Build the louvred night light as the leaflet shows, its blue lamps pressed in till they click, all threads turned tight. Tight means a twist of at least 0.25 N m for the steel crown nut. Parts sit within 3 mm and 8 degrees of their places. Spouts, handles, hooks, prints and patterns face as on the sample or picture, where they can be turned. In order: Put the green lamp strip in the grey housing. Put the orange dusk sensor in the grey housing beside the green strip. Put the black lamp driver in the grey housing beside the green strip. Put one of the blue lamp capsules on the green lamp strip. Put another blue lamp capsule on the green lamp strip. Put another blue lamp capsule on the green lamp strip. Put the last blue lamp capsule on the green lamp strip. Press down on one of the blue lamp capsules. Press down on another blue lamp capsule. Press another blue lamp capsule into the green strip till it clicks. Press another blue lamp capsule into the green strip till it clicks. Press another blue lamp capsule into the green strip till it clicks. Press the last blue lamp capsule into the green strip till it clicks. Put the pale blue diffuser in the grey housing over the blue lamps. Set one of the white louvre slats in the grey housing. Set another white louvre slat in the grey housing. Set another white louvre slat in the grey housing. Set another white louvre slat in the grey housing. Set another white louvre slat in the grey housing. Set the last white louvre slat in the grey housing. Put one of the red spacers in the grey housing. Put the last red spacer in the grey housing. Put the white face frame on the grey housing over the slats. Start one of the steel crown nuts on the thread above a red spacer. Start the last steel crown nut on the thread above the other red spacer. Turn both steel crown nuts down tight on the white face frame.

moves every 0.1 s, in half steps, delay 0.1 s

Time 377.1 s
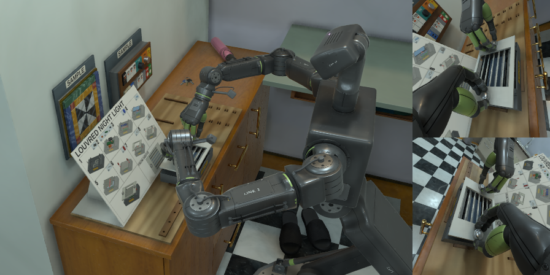C537 R493769608499600498450497413022t512528624i525563624m506566624r490542556l478542551e572723663 L479768568498600505523505403014t514467624i524438625m506439623r490457556l478459551e501723468

R503498497498402499500t502504501i499499501r500499510l501498508
R503496497500420500500i499497501m500494501 Lt507471488m499509496
R503500499500450500500t501501500i500496500m500495500
R503500499500478500500t500503499m500497500r500500501 Lt507472488
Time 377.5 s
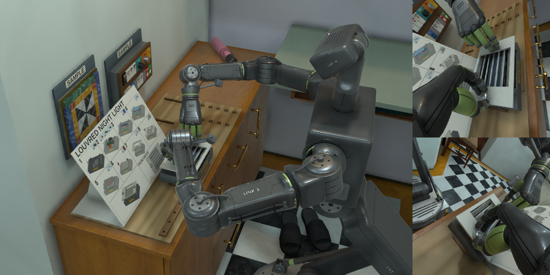C537 R493769607501600496512496401021t515528625i524564625m506564625r490540566l479539559e558726653 L479768568499600505523505403014t514467624i524438625m506439623r490457556l478459551e501723468

Rt502519494i499492498m500494497r500500498l500500499
Rt503532488i498487495m500489494r500500497l500500497
Rt504531488m500489494l501500497
Rt504533486i497485494m499487494r500500497
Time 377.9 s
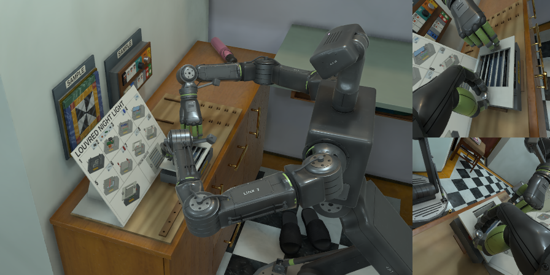C537 R493770608501600496517496401015t515531624i524561625m506561624r490540564l478539557e556726651 L480768568499600505523505403014t514467624i523438625m506439623r490457556l478459551e501723468

R501498496500510500500t505536482i497484493m499485492r500500497l501501498
R503498497500524500500t505537482l500500498
R503498497500538500500t506535484m500486493r500500497l500500498
R503498497500550500500t507532485i496486494l500500498e539498532
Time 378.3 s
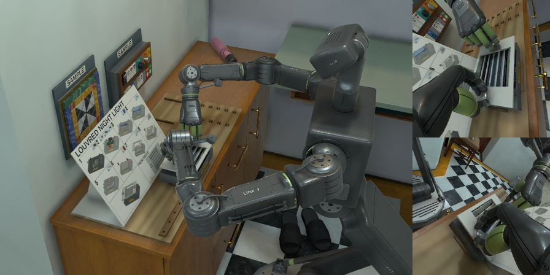C537 R493770608501600497506497400013t512532624i525560624m506562624r490540561l479540555e558727653 L480768568499600505523505403014t514467624i523438625m506439623r490457556l478459551e501723468

R503498497500558500500t508530487i496488496m499487494r500501497l500501498
R503498497499558502500t510527489i497490496m499488494r500501497l500501498
R501498496499558502500t512526490l500501498
R501496496500560500500t515524491i498492497m499488495r500501498
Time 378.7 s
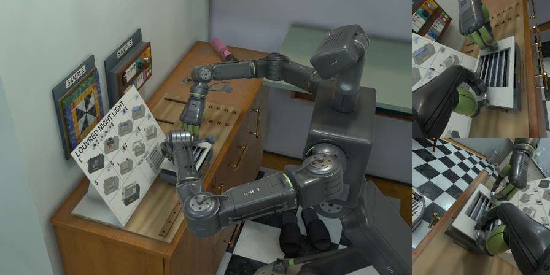C537 R494770608499600497466497406013t507532623i524559624m507563625r490541558l478541552e567726659 L480768568498600505523505403014t514467624i523438625m506439623r490457556l478459551e501723468

R500496496500560500500l500501499
R496496499499558502500t512526490i498495498m498485494r500501499
R496496499499552502500t512527489i499495498m499484493r499502499
R496496499499542502500
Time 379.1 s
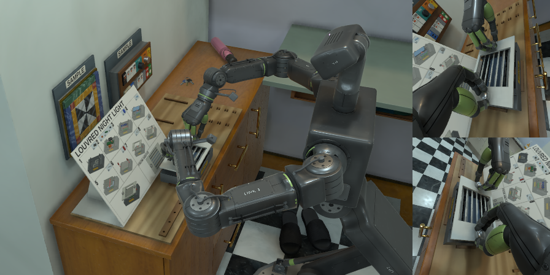C537 R494770607498600497431497428013t510532623i523557623m506564625r490542556l478542551e574725664 L480768568498600505523505403014t514467624i523438625m505439623r490457556l478459551e501723468

R496496499501526503500
R496496500501512503500t511529489i499495499m498481492
hold
Rt513528489m499482492
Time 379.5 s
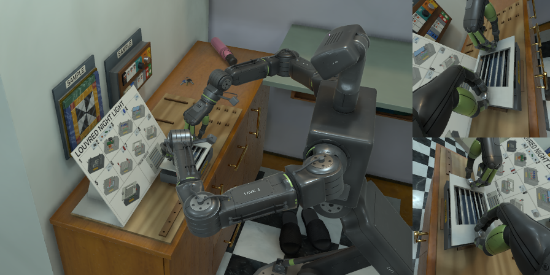C537 R495770607497600498421497439012t512532624i523555623m505564625r489543556l478542551e576725665 L480768568498600505523505403014t514467624i523438625m505439623r490457556l478459551e501723468

Rt512524491i499497499m501486494
R495496502500500500500t505511497i499499500m500494498
R492496504500498500500t499500500i500501500m499500500
R492496504500482500500t499497500i500503500m499502500
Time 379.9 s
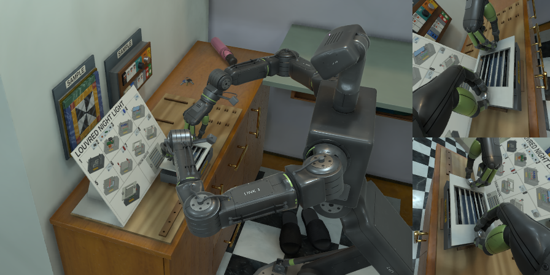C537 R494770607498600498422497438013t512531624i524555624m505564626r489543556l478542551e576725664 L480768568498600505523505403014t514467624i523438625m505439623r490457556l478459551e501723468

R493496506501460503500t499496500i500505500m499505500
R495496507502436501500t501494500i501510501m500508500r500499502l500499501
R496496505500418500500t502495499i500512501m501503500r500498506l501498505
R497494501500406500500t502497500i500512501r500498504l500499504e436502461
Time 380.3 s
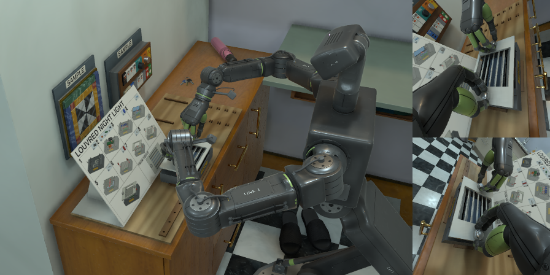C537 R493770607499600498447497415026t512526624i524563624m505570625r490543557l478541551e572725663 L480768568499600505523505403014t514467624i523438625m505439623r490457556l478459551e501723468

R501496498500398500500t502500500i499505501r500498506l501498504
R503496499500402500500t501506501i499497501m501495500r500499506l501499505
R503500499498420499500t501506500i500490500m500495500
R503500499500446500500t501506500i500494500m500495500
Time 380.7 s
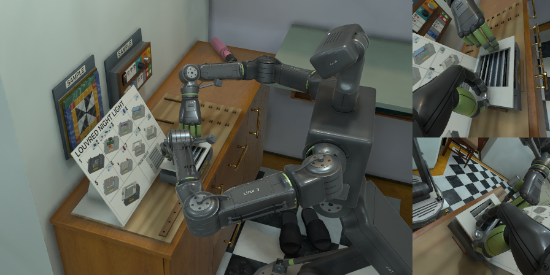C537 R493769608501600496520496402023t515528625i524566626m506566625r490540565l479539559e555726650 L480768568499600505523505403014t514467624i523438625m505439623r490457556l478459551e501723468

R503500499500474500500i500496500
R502500501t501511497i499497499m500496498r500500499l500500499
Rt502526491i498489496m500489495r500500497l500500498
Rt504538481i497482492m499484491l501500497
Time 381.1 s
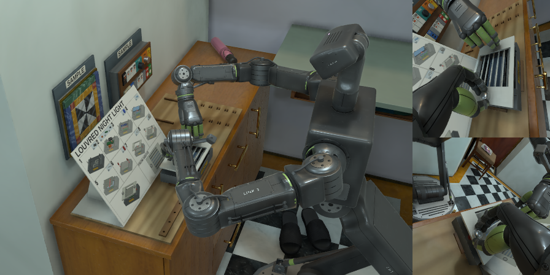C537 R493770608502600496532496405017t515531624i524563625m506562625r490540566l479539559e552725648 L480768568499600505523505403014t514467624i523438625m505439623r490457556l478459551e501723468

Rt505537481i497481492m499484492r500500497
R501498496500506500500t505538481i497480492m499483492r500500497l501501497
R501498496500518500500
R503498497500534500500t505535483i497481493m500484493r500500497l500501498e527502525
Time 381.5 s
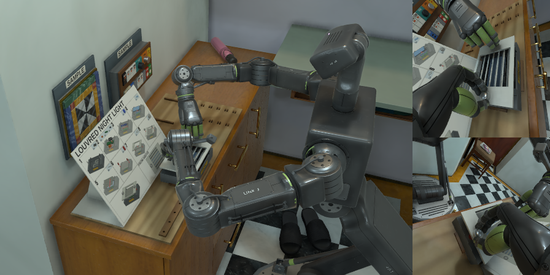C537 R493770608502600497526496404013t514533624i523561625m505561624r490540561l479540555e553726649 L480768568499600505523505403014t514467624i523438625m505439623r490457556l478459551e501723468

R503498497500550500500t505532485i498485494m501486494r500501497l500500498
R501498496500558500500t506527488i498488495m501489495l500501498
R501498496499560502500t508523491i498490496m500490496r500501497l500501498
R503498497499560502500t509520493i498492497m499492496l500501498e549496535
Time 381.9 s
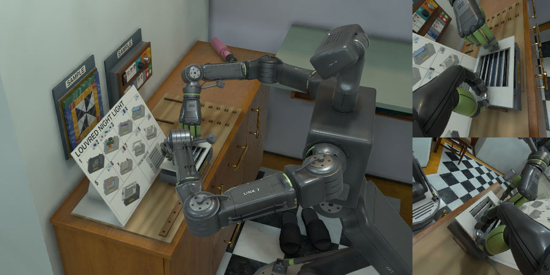C537 R493770608501600497493497400013t510532623i524560624m507561624r490541559l478540553e560726654 L480768568499600505523505403014t514467624i523438625m505439623r490457556l478459551e501723468

R503498497499560502500t511518494i499494498r500501498
R503498497500560500500t513517495m499492497l500501499
R503498497500560500500t515518495r500501499
R504498495500560500500t516520493i497492497m500492496r500501499
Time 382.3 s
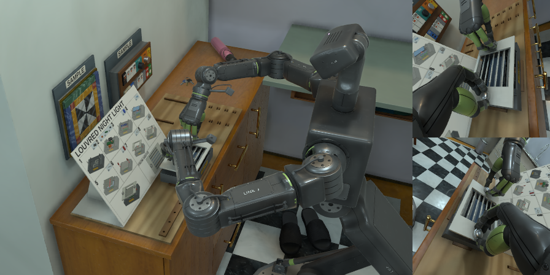C537 R493770608499600497452497412012t507533623i525560624m506560624r490542556l478542551e570725661 L480768568499600505523505403014t514467624i523438625m505439623r490457556l478459551e501723468

R504498495500560500500t517521493m500493497
R504498495500554500500t518521493
R505496491500544500500t518522492i498489497
R505496491500530500500t519523491i498489496 L503498499500500500500
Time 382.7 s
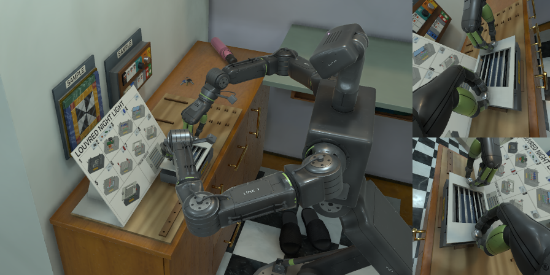C537 R493770608497600498421497438011t508533623i523561624m506558623r490543556l478542551e575724664 L480768568499600505523505403014t514468624i523438625m505439623r490457556l478459551e501723468

R505496491500514500500t518523491
Rt517521492i498490496
R504498491t516519494m500495498
Rt516518494i498490497
Rt509510497i499495498m500498499
R504498491500498500500t501501500i500499500m500499500
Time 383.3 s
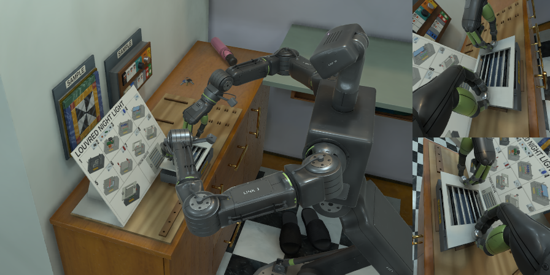C537 R493770608497600498416496446012t509533623i524561625m506559624r490543556l478542551e576723665 L480768568499600504523504403014t514468624i523438625m505439623r490457556l478459551e501723468

R504498491500486500500t500498500i500502500m500502500
R503498493501464498500t501497500i500505500m500504500
R504498495501442498500t504494500i500508500m500507500r500499502l500499501
R503498499501426498500t507494501i500505501m500508501r500498504l501498503
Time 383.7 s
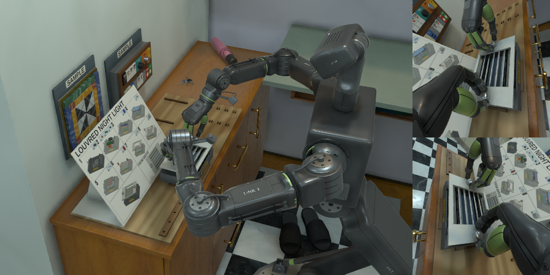C537 R493770607497600498426497432019t507528623i524564625m506562624r490543556l478542551e575724664 L480768568499600504523505403014t514467624i523438625m505439623r490457556l478459551e501723468

R500496500500416500500t508495501i500503501r500499503l501498506
R500496500500406500500t505498501r500499506l500500504e436506461
R500498500500400500500t502506500i500495500m500497501r500499507l500499506
R501498498500412500500i500494500
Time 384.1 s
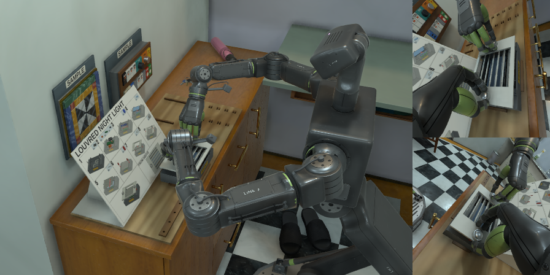C537 R493770607500600497481497402030t515523624i524568626m506569625r490541562l478540556e566725659 L480768568499600504523505403014t514467624i523438625m505439623r490457556l478459551e501723468

R501498498500432500500i500494500m500496500l501499503 Lt506472488
R501500498500460500500t499500500i500495500m500495500
Rt500504499i500498499m500498499
Rt499508498i499497499m500498499r500500499l500500499
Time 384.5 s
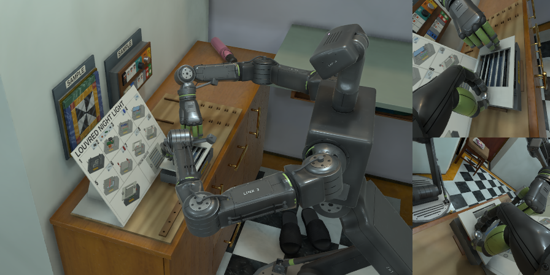C537 R493769607502600496523495403021t516526625i524561626m506563625r490540566l479539560e554725650 L480768568499600505523505403014t514467624i523438625m505439623r490457556l478459551e501723468

Rr500500498l500500498
hold
Rr500500498
R503500499502512501500l500501499
R503500499502524501500e519498518
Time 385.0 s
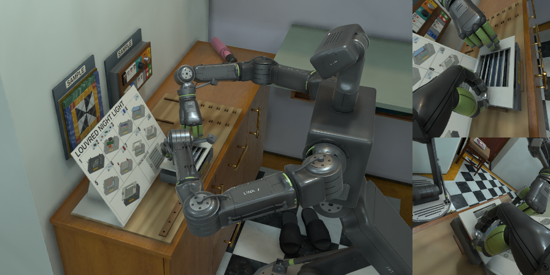C537 R493770607502600496522496403019t516528624i523562625m506562624r490540564l479539558e554725650 L480768568499600504523505403014t514467624i523438625m505439623r490457556l478459551e501723468

R503500499499538502500t500508499i500496499m500498500
R503500499499548502500t501509498r500501499
R503500497500554500500t502511497i500495498m500497499l501500499
R503498497500554500500t504512497i499494498m500497499r500501498
